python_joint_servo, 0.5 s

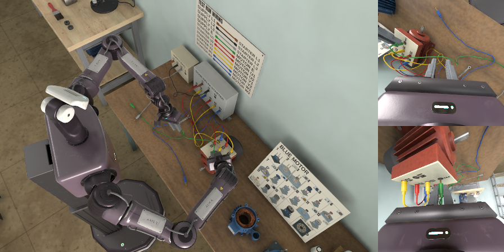R joints 62 43 -72 78 -52 20 -140, 580 -87 198, 13 75 -65, -99 17 0, 11. L joints 94 50 -98 121 -63 -7 20, 449 91 254, 23 -30 -93, -59 71 -37, 23. Torso joints 834. Base. Camera 250 -576 1520, 18 45 -87, 93 -38 0
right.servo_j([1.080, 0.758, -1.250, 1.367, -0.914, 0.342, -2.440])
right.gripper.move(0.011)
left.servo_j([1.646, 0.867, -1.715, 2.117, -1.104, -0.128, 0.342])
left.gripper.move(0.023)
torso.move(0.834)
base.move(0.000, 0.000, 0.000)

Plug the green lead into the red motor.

right.servo_j([1.066, 0.740, -1.266, 1.332, -0.898, 0.346, -2.463])
right.gripper.move(0.000)
left.servo_j([1.646, 0.865, -1.715, 2.113, -1.103, -0.126, 0.340])
